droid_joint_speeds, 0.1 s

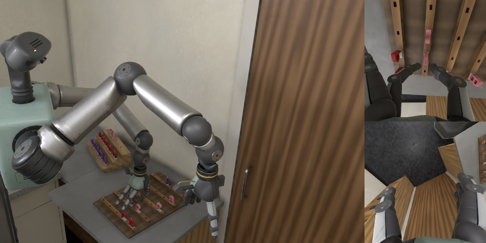R joints 128 -11 112 97 71 35 95, 501 -453 1297, 0 0 -100, 0 100 0, 126, tips 0 -75 145, 23 74 147, 0 74 147, -23 74 147. L joints 77 20 -106 93 -70 -10 2, 459 67 955, -6 -1 -100, 94 34 -6, 17, tips 0 18 145, 23 -103 129, 0 -17 147, -23 -102 129. Torso joints 935. Base. Camera 101 -1130 2006, 38 81 -45, 92 -40 5

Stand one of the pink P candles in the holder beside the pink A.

[0.00, 0.00, 0.00, 0.00, 0.00, 0.00, 0.00, 0.00, 0.000, 0.000, 0.000, 0.000, 0.000, 0.000, 0.000, 0.000, 0.000, 0.000, 0.000, 0.000, -0.09, -0.04, -0.05, -0.14, 0.09, -0.04, -0.10, 0.86, 0.000, 0.000, 0.000, 0.000, 0.000, 0.000, 0.000, 0.000, 0.000, 0.000, 0.000, 0.000, 0.000, 0.000, 0.000, 0.00]
